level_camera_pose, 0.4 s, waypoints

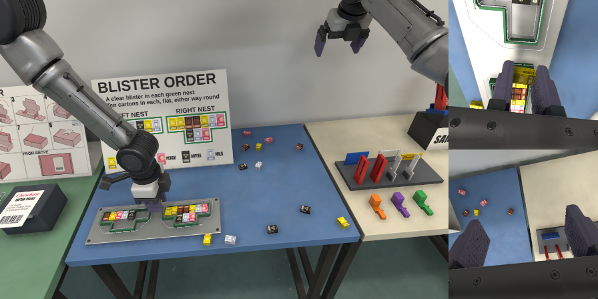R 302 252 743, -2 93 37, 100 0 6, 94. L -208 521 436, 1 100 0, 5 0 100, 25. Base. Camera 576, -4 63 78, 100 6 0
R575563436498593537600500506094 L448630359501600500505500600025 B500500500

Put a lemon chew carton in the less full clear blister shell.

L434632357500600500495500600020
